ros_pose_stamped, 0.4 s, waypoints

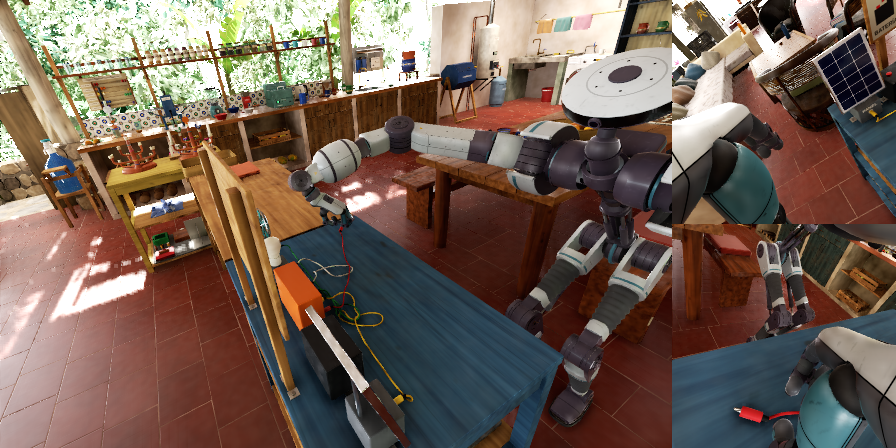R 671 -620 41, -11 -12 -99, -62 78 -3, 18, tips 24 31 133, 25 85 136, 9 54 93. L 657 356 381, 0 0 -100, -100 0 0, 119, tips 21 14 152, 30 -130 154, 6 -130 154. Base. Camera 1157 395 676, -37 -79 -48, -87 48 -11
right_pose: {position: {x: 0.6707, y: -0.6198, z: 0.0406}, orientation: {x: 0.326, y: -0.942, z: 0.039, w: 0.073}}
right_gripper: {position: 0.0179}
right_thumb: {thumb_x: 0.0240, thumb_y: 0.0310, thumb_z: 0.1331}
right_index: {index_x: 0.0253, index_y: 0.0847, index_z: 0.1356}
right_middle: {middle_x: 0.0087, middle_y: 0.0540, middle_z: 0.0926}
left_pose: {position: {x: 0.6574, y: 0.3557, z: 0.3814}, orientation: {x: -0.707, y: 0.707, z: -0.001, w: 0.000}}
left_gripper: {position: 0.1190}
left_thumb: {thumb_x: 0.0215, thumb_y: 0.0137, thumb_z: 0.1519}
left_index: {index_x: 0.0299, index_y: -0.1296, index_z: 0.1536}
left_middle: {middle_x: 0.0058, middle_y: -0.1301, middle_z: 0.1545}
base: {forward: 0.0000, left: 0.0000, turn_left: 0.000}

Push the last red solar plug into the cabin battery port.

right_pose: {position: {x: 0.6668, y: -0.6242, z: 0.0239}, orientation: {x: 0.327, y: -0.942, z: 0.039, w: 0.073}}
right_gripper: {position: 0.0096}
right_thumb: {thumb_x: 0.0240, thumb_y: 0.0360, thumb_z: 0.1331}
right_index: {index_x: 0.0266, index_y: 0.0775, index_z: 0.1356}
right_middle: {middle_x: 0.0080, middle_y: 0.0541, middle_z: 0.0921}
left_pose: {position: {x: 0.6575, y: 0.3556, z: 0.3812}, orientation: {x: -0.707, y: 0.707, z: -0.001, w: 0.000}}
base: {forward: -0.0001, left: -0.0001, turn_left: 0.000}
